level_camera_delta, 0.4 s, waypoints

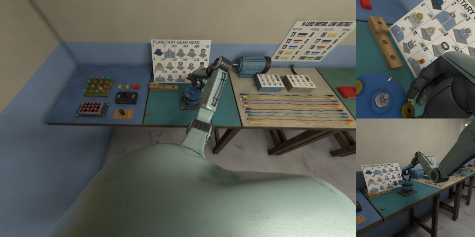R 129 647 635, 0 100 0, -56 0 83, 27, tips 13 31 149, 31 77 150, 8 77 149, -13 48 80. Base. Camera 1652, 0 86 51, 100 0 0

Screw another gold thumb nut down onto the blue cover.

R503500487500500500494t508505500i500499500m500500501r500500500 B500500500
